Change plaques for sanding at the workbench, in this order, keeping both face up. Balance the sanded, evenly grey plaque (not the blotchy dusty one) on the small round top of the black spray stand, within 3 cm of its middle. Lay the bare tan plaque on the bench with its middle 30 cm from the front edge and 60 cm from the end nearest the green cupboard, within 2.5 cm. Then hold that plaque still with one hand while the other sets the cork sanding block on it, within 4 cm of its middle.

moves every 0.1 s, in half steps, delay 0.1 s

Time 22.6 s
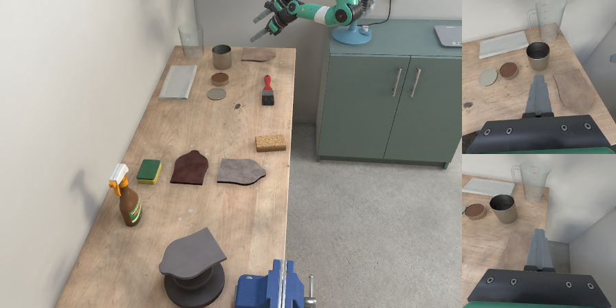C543 R516731726420560505507500600000e621680745 L511731682428565524531500595000e599677627

B502483498
B501488499
B501493499
hold
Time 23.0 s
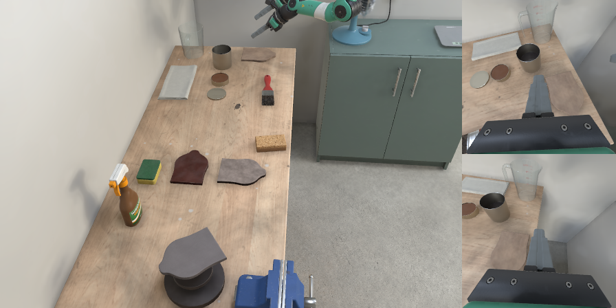C543 R517731733420560506507500600000e622680750 L512731688428565524532500595000e600677632

hold
hold
hold
hold
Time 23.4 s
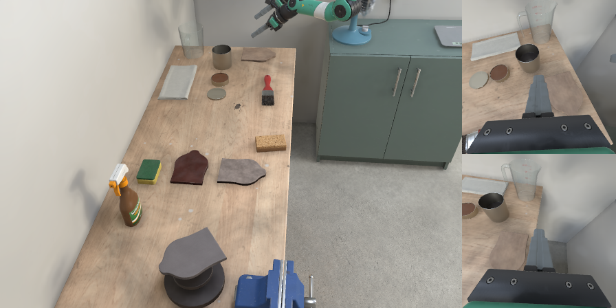C543 R517731733420560506507500600000e622680751 L512731689428565524532500595000e600677633

R501530496500500498500 L502530500
R501562492499498496500 L502562502
R501600486499498494500 L505600503
R501622482499498494500 L505622503500498500500
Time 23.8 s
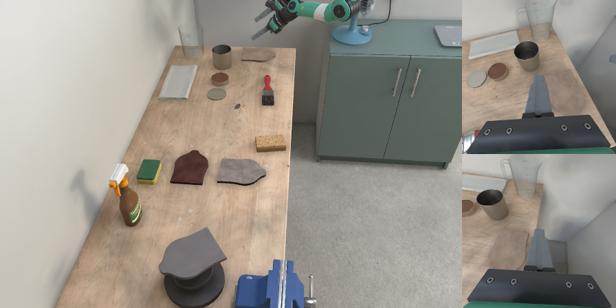C543 R517736733421561505507500600000e621680750 L512736689428565524532500595000e599677633

R503630481499498494500 L507630505
R503624481499498494500 L507624505
R505606483 L507606507
R505588485499498496500 L507588507
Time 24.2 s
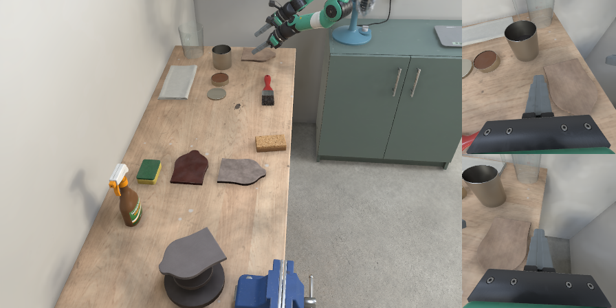C543 R517757730423563505507500600000e610681746 L513757690427564523531500595000e591680640

R504566487499498496500 L507566507
R502546489 L505546505
R501528494 L503528504
hold
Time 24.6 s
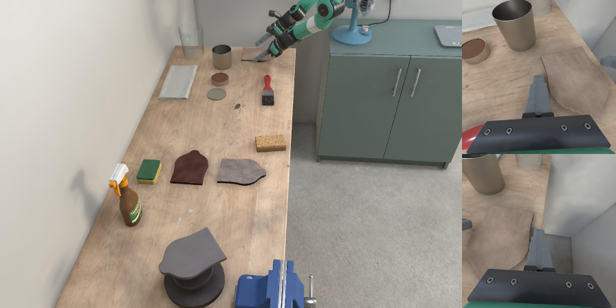C543 R518765728423564505506500600000e604681743 L513765691427564524531500595000e587681644

hold
hold
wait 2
R499500496 L501500506
R498500490 L504500511
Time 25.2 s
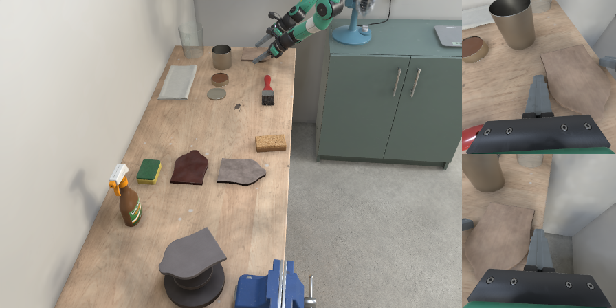C543 R518766728424564504506500600000e602681742 L514766691427565524531500595000e586681646

R497500484 L503500518
R497498482 L503498518
R497490486 L503490514
R498478488 L503478514
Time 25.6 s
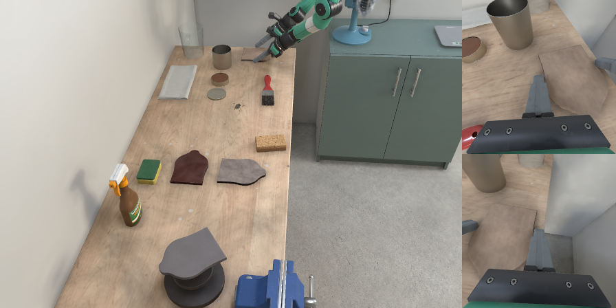C543 R518766727424564505506500600000e601680741 L514766692427565523530501595000e585681646

R498458490 L500458512
R498436490 L498434513
R498406490 L498406511
R498384490 L500384510
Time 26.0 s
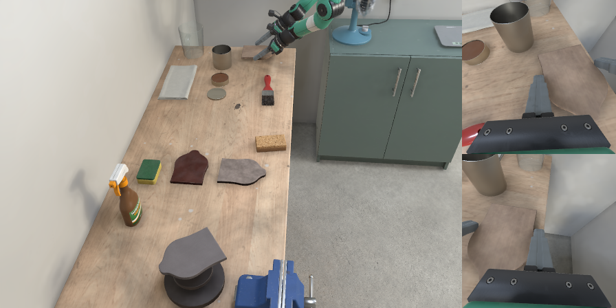C543 R518760727424565506507499600000e608681745 L514760693427565522530501595000e588680641

R498376490 L500376510
R500384490 L500384510
R500416488 L500416510
R498450488 L500450510
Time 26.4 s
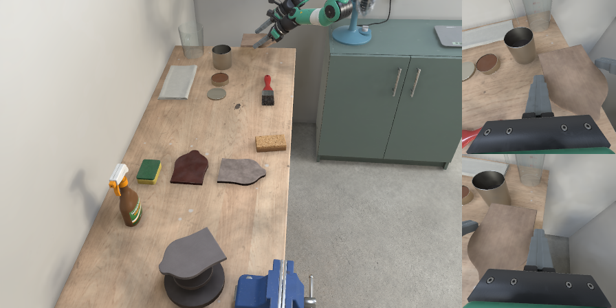C543 R518743727424565506507499600000e616681749 L514743693428566522530501595000e594678635

hold
L498488513
hold
hold
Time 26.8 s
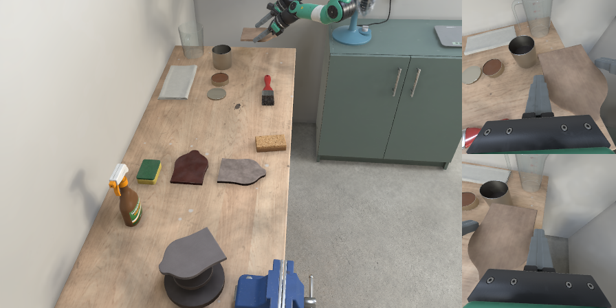C543 R518739726424565506507499600000e617681749 L514739692428565522530501595000e594678634

B500501501
B501505510
B502512526
R496496489 B502520545
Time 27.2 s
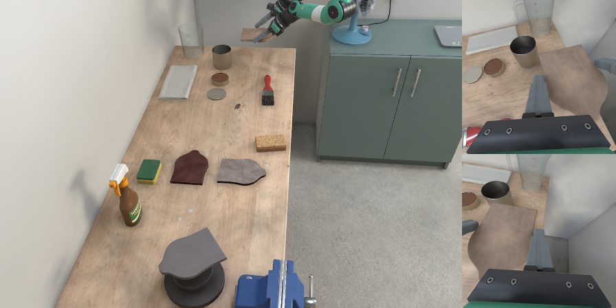C543 R517739724424565505505499600000e616681749 L514739690427565520528501596000e594678633

B502526559
B503530567
B503530567
B503527560
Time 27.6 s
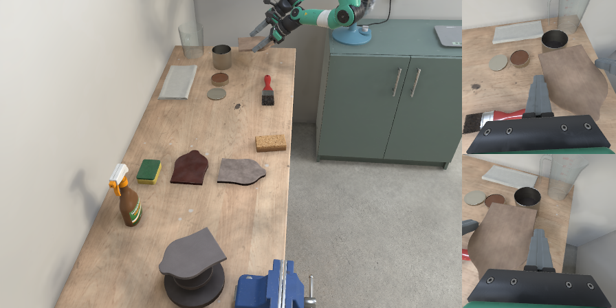C543 R510739701424565492488499599000e605681742 L512739666425565508512501599000e601678625

B502521546
B501512529
B502505512
B508504508
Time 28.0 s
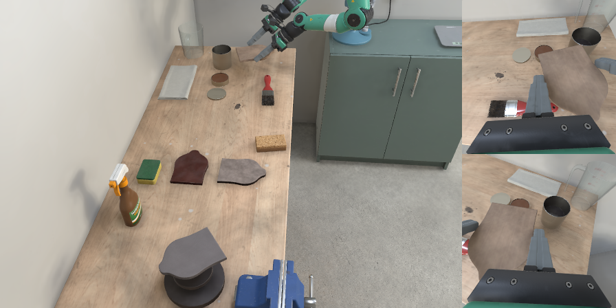C543 R507739683426565483477499597000e595681734 L514739649424565499500501600000e608678617

B517509515
B528516527
B538522537
B547527545
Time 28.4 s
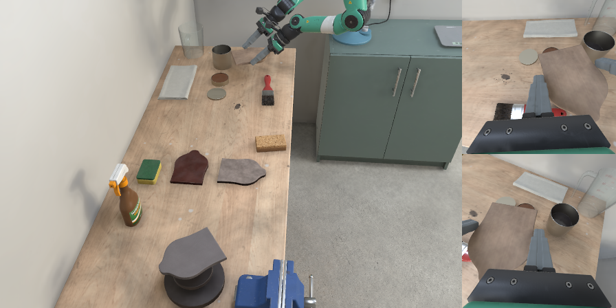C543 R500739675427565479472499596000e587681731 L508739642424565495495501600000e604678615

B553532552
B557535556
B559536558
B560536558
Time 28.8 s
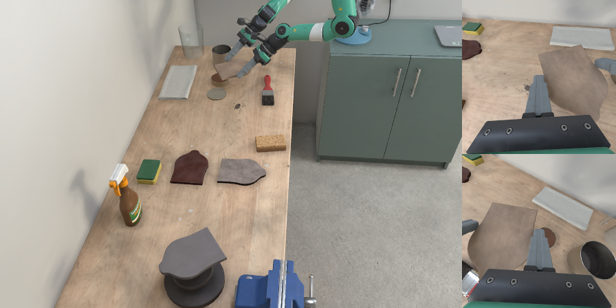C543 R477739643431565467456499590000e551681713 L491739612426565482478501598000e590678601

B558535557
B554533554
B549529548
B542524541
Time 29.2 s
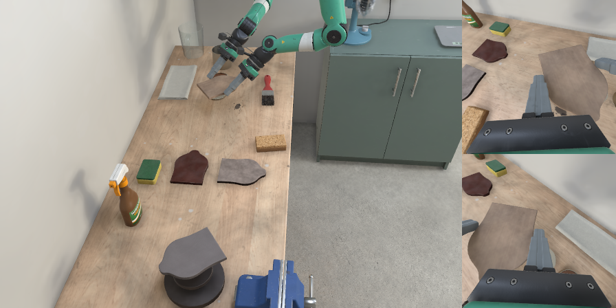C543 R463739615436565458444499583000e530681697 L481739586429565472465501594000e582678591

L494496509 B533519532
B522513522
B512507511
hold
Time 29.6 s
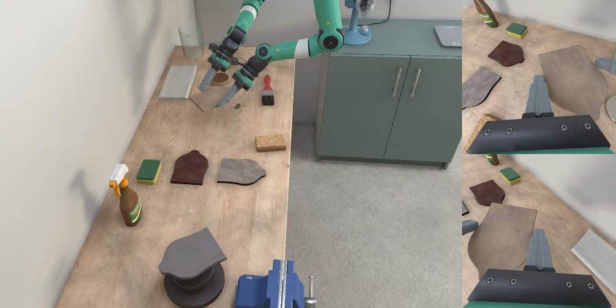C543 R457739597440565453437499578000e514681681 L477739569432565467457501590000e576678581

hold
hold
hold
hold
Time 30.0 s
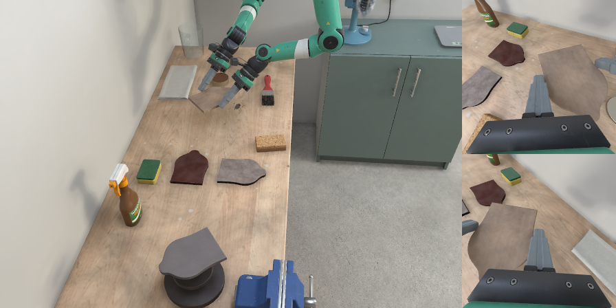C543 R457739597440565453437499578000e514681681 L477739570432565467457501590000e576678581

R506520489 L493520507
R506546489 L495546505
R508580488 L495580505
R508600488 L495600505
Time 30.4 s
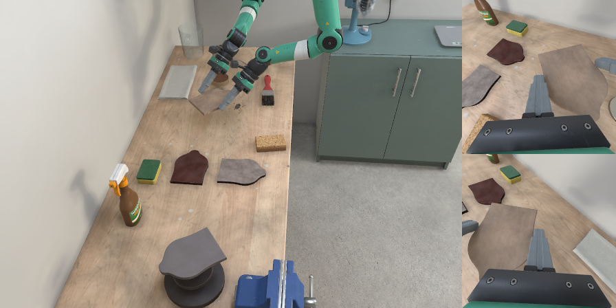C543 R457745597440565453437499578000e513681679 L478745569432565466457501590000e574679582

R508606488 L497606507
R508600490 L498600509
R510584490 L498582509
R509566492 L496564511
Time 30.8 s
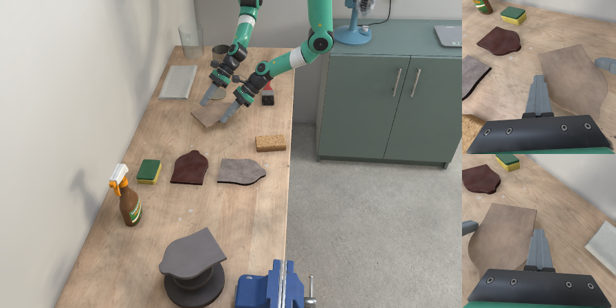C543 R457758597440564452437499578000e511681673 L478759569431564466457501590000e568680583

R509546492 L496546509
R506530491497496496500 L494530509
R506518491
hold
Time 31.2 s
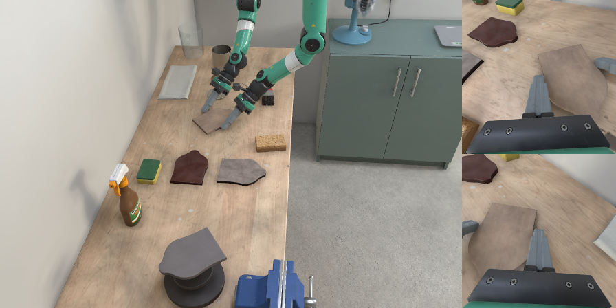C543 R458766597440564452437499578000e508680665 L478766569432565466457501590000e562681584

L491502508
hold
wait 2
R502502498 L496502503
R495500507 L501500496
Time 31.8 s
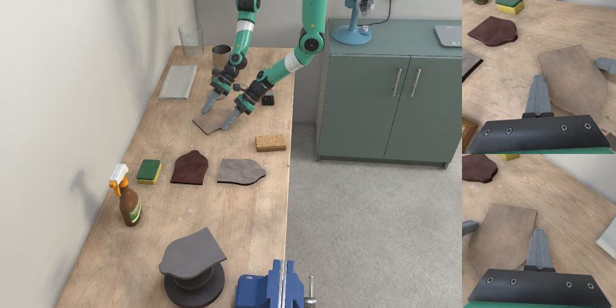C543 R458766597440564452437500578000e508680664 L478766569432565466457501590000e561681584

R488494514500498498500 L508494486
R482484522 L512484479
R480472526 L516470477500500500500
R484460523 L516456479
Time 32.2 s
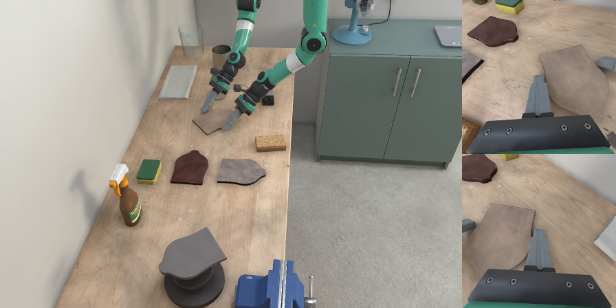C543 R456765599441565451436500577000e509681669 L479765567431565468458500591000e565681584

R484456521502500500500 L517446485498498498500
R480456522 L522440488499496496500
R472462524502500498500 L532438496501496492500
R464464525 L542438504502498487500
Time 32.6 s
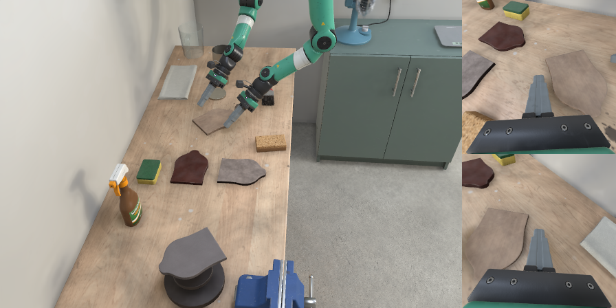C543 R453759602442565452436500577000e512681675 L482757565432565467457501590000e573679584

R456462526500498500500 L553442521505502483500
R454456525496498503500 L557444534509506480500
R453452523495498507500 L557450544512512479500
R457454520496498509500 L552456549513516481500
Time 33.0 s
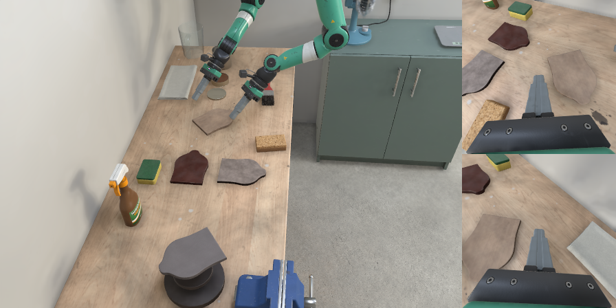C543 R447753606442565451436501577000e514681678 L490748568438572469457502590000e584676582

R468466514 L538470538510514486500
R481480508
R493492503498500502500 L508494511503504495500
hold
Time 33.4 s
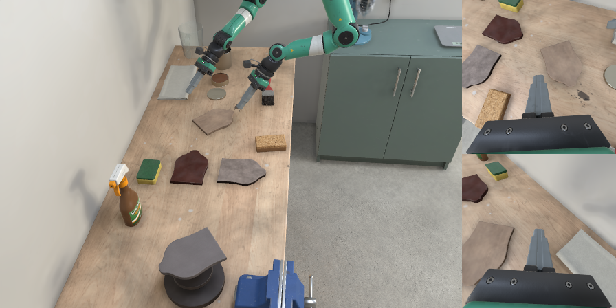C543 R442748608441563449435500576000e516681679 L495744573441577477463500593000e588674580

hold
hold
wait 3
R500502502
hold
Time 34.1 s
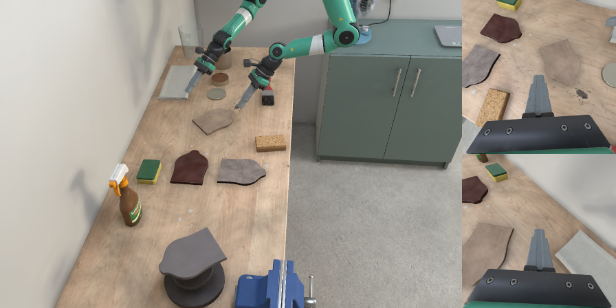C543 R442748608440562449435500576000e516681679 L495744574442578478464500593000e588674580

hold
R500500500
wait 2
B498502497
B494510491
B488522481
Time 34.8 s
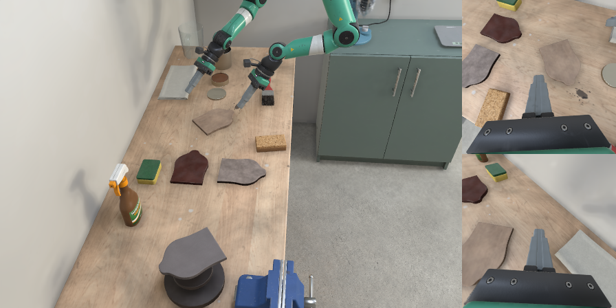C543 R442748608440562449436500577000e518681679 L496744574442578478464500593000e589674579

B482535470
B477546461
B474554454
B472558450
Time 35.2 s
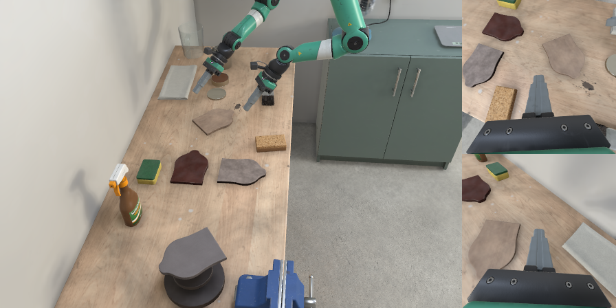C543 R452748607437562454441500581000e531681672 L503744568440578482471500596000e595674568

B471560448
B472559449
B473556452
B476549458
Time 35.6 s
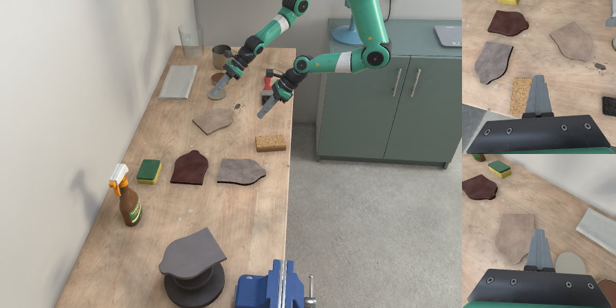C543 R473748600430562464455501589000e564681650 L516744554438578492487500599000e608674536

B480540465
B485530474
B491518484
hold
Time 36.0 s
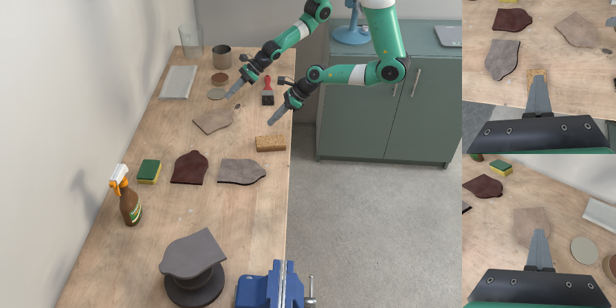C543 R484748595427562471464501593000e577681638 L523744545438578498496500600000e612674521

hold
hold
hold
hold
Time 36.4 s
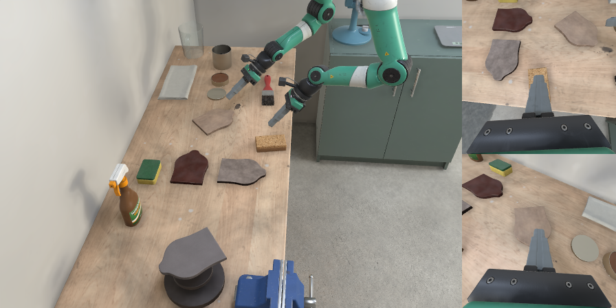C543 R484748595427562472464500593000e577681638 L523744545438578498497500600000e612674521

hold
R500502500 L500502500
R500514500e500514500 L500514500e500514500
R500528500e500528500 L500528500e500528500
R500538500e500540500 L500538500e500540500
R500534500e500536500 L500534500e500536500
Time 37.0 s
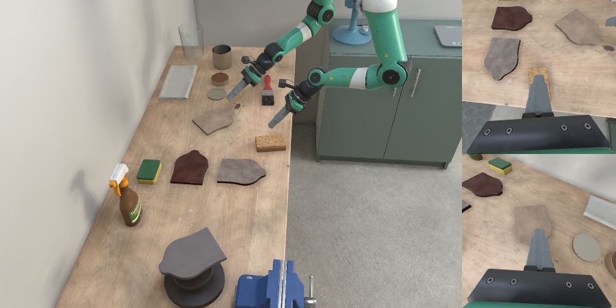C543 R484751595427562472464500593000e577682638 L523746545438578498497500600000e612675521

hold
hold
hold
hold
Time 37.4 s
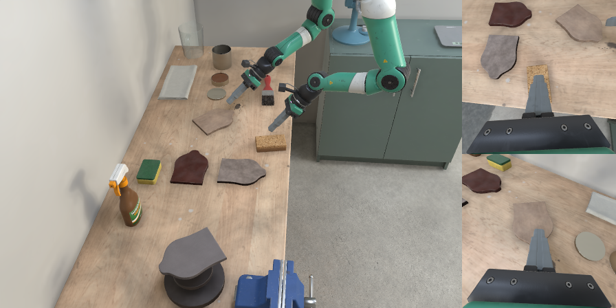C543 R484754595427562472464500593000e577687638 L523749545438578498497500600000e612679521

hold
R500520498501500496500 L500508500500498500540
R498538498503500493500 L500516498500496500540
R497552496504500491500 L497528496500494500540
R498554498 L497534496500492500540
